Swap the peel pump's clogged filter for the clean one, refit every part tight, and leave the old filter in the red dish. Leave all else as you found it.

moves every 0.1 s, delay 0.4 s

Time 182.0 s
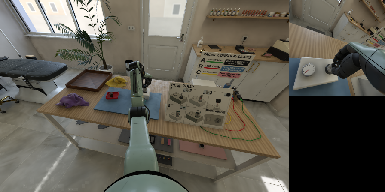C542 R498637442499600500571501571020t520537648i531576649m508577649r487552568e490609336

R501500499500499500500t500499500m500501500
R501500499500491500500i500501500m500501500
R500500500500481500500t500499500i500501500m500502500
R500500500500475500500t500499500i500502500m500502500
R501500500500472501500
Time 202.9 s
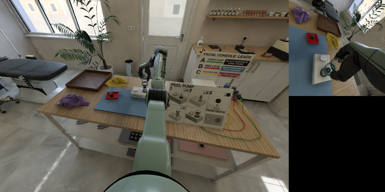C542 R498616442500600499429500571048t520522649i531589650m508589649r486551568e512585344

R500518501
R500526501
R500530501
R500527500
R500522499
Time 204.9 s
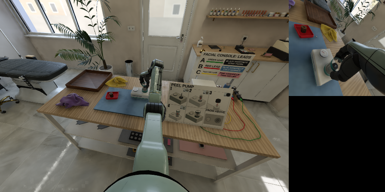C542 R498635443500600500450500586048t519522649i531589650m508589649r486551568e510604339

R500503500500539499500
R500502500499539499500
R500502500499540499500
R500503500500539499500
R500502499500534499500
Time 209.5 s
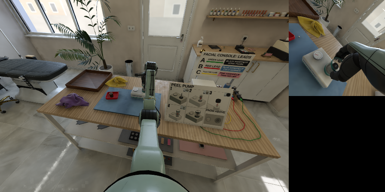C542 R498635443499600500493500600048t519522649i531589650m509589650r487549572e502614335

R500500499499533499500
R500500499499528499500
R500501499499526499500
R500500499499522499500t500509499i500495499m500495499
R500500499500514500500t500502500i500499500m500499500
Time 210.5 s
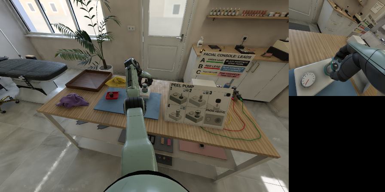C542 R498635443500600501589500545049t520521649i531590650m508590650r487551567e485596341

R500500500500476500500t500495500i499507500m500507500r500498505
R500500500500474500500i500505500m500505500r500499506
R500500500500469501500t499498500m500502500r500500508
R501500500500464501500r500499507
R501500500500462501500r500499506
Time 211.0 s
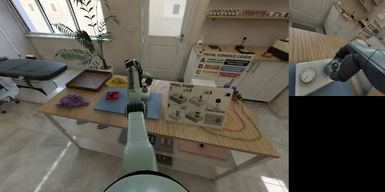C542 R498636443500600500578500562054t520519649i531592650m508592650r487551567e487604339

R501500500500462501500
R501500500501462501500
R500500500501462501500
R500499500500463501500
R501499500499467501500
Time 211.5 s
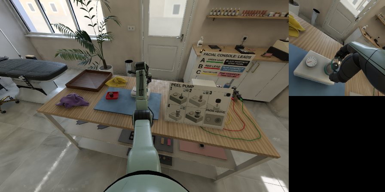C542 R498636443501600499528500596063t519515649i531597650m508597650r487549578e496614335

R501499500500471501500
R500500500500473502500
R500500500500476501500t500502500i500498500m500498500
R500499500500484501500t500505500i500495500m500495500
R500499500499492501500m500495500
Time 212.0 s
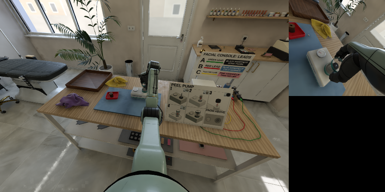C542 R498636443501600500460501591063t519515649i531597650m508597650r487549579e507609337

Rt500504500i500494500m500495500
Rt500504500i500494500m500495500
R500500499t500504500i500494500m500495500
Rt500500499i500498500m500499500
Rt501506499i499496499m500497499r500500499
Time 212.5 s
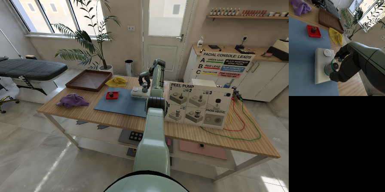C542 R498636443500600500429500571055t519519649i531593650m508593650r487549579e512595341

R500500499500502500500t501512498i499494498m500495498r500500496
R500500500500511500500t501516498i499492498m500493498
R500500500500519500500m500493498r500500497
R500500500500522500500i499491499m500492498r500500497
R500500500500523500500r500500497
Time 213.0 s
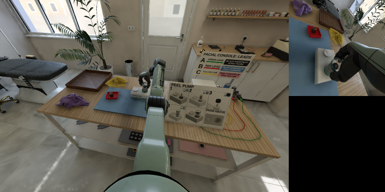C542 R498636443500600500429500571050t519520648i531589650m508590650r487549579e512595341

R500500500500528499500t502515498r500500497
R500500500500533499500r500501497
R500500499500536500500
R500500499500538500500r500501497
R500501500500539499500
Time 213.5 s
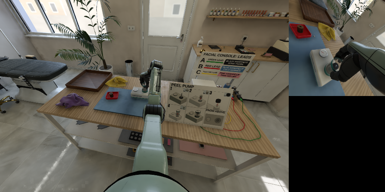C542 R498636443499600500456500590048t519522648i531588650m508589650r487549573e508608337

R500500500499539499500r500501498
R500500499499539499500
R500501499499537499500
R500500499499532499500
R500500499499528499500
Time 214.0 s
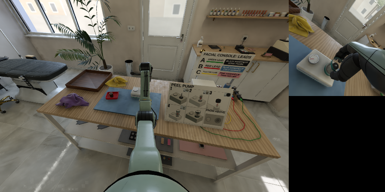C542 R498636443499600500523500597048t519522649i531588650m508589650r487550569e497615334

R500501499499526499500
R500500499499521499500t500508499i499495499m500496499
R500500499500512499500t500501500i500499500m500499500
R500500499500505499500t500499500i500501500m500501500
R500500499499499500500m500501500
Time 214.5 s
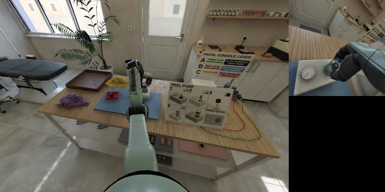C542 R498636443499600500578501563048t520522649i531588650m508589650r487551568e488604338

R500501499499492500500t500499500i500501500m500501500
R500501500500484500500i500501500m500501500
R500500500500478500500t500496500i500504500m500505500
R500500500500476500500t500495500i499508500m500507500r500498505
R500500500500474500500i499506500m500504500r500497507
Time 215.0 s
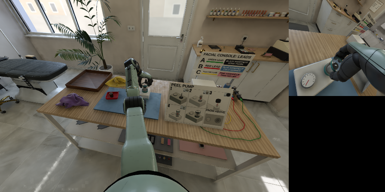C542 R498636443500600500589500546051t520520649i532590650m508591650r487551568e485596341

R500500500500468501500i499502500r500498508
R501500500500464501500t499500500r500500506
R501500500500462501500r500500504
R501500500500462501500
R500500500500462501500r500500501
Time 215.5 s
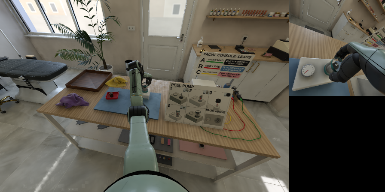C542 R498636443501600500563500577062t520516649i531597650m508597650r487549572e490610336

R500499500500463501500r500500501
R501499500500463501500
R501499500500467502500
R501499500500471502500
R500499500500473501500
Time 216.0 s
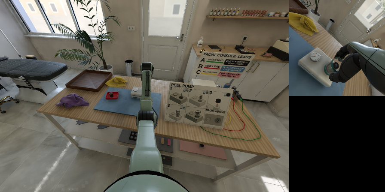C542 R498636443501600500497500600062t519515649i530597650m508597650r487548579e501614334

R500499500500477501500t500502500i500498500m500497500
R500499500500485501500t500505500i500495500m500495500
R500500500500493501500m500495500
Rt500505500i500494500m500495500
Rt500504500i500494500m500495500
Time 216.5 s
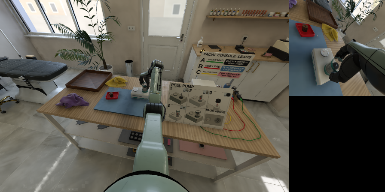C542 R498636443501600500440500580062t519515649i530597650m508597650r487548580e510602339

Rt500499500i500494500m500495500
Rt500502499i500498499m500499499
R500500499500503500500t501508499i500496499m500497499r500500498
R501500499500511500500t501515498i500494499m500495499r500500496
R500500499500519500500t502516498i499492499m500493498
